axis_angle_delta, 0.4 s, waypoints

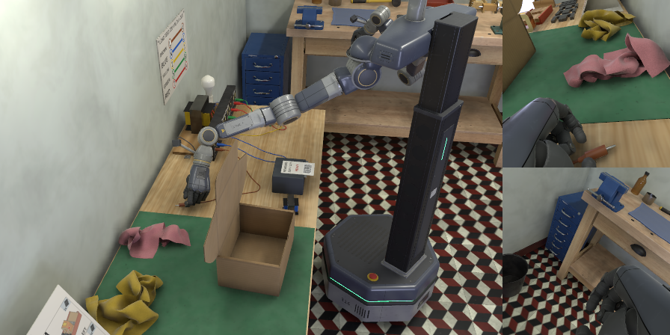R 451 -300 194, 13 17 -98, 78 -62 -1, 9, tips 18 30 107, 18 64 108, 6 43 74, -10 40 66, -22 40 59. L 340 826 14, 24 35 -91, 82 -57 0, 9, tips 17 -30 106, 18 -65 108, 7 -44 74, -10 -40 66, -21 -39 60. Base. Camera -757 1614 1089, 58 -58 -57, -72 -70 -1

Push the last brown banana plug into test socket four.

right position: 0.0 0.0 0.0; gripper: 0.9; thumb: 0.0 0.0 0.0; index: 0.0 0.0 0.0; middle: 0.0 0.0 0.0; ring: 0.0 0.0 0.0; little: 0.1 0.0 0.0
left position: 0.0 0.3 -1.9; rotation: 0.20 -0.11 -0.97 0.6; gripper: 0.9; thumb: 0.0 0.0 0.0; index: -0.1 0.0 0.0; middle: 0.0 0.0 0.0; ring: 0.0 0.0 0.0; little: 0.0 0.0 0.0
base: 0.0 0.0 0.0
